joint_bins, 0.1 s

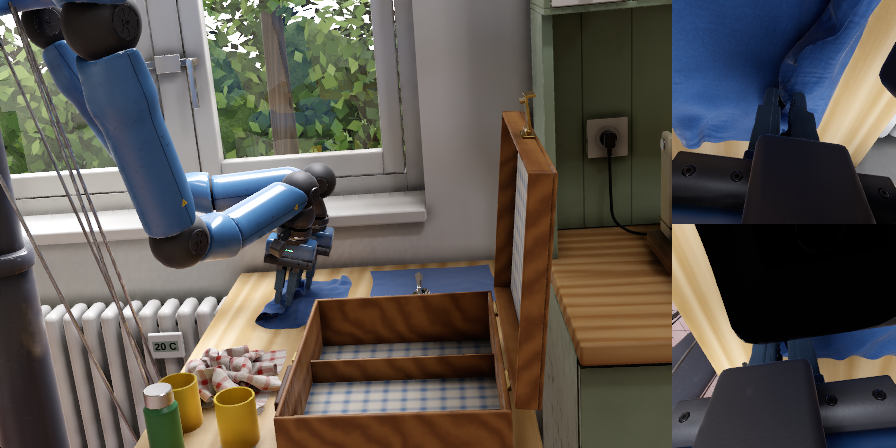R joints -28 7 89 13 -103 -28, 391 0 41, -21 13 -97, 82 -52 -25, 12. L joints -20 18 72 -3 -104 -103, 473 89 28, -20 13 -97, -82 52 24, 12. Torso joints 770. Base. Camera -185 -1514 659, 41 87 -28, 89 -45 -10

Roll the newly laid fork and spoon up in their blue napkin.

128 128 128 128 128 128 32 128 128 128 128 128 128 33 128 128 128 128
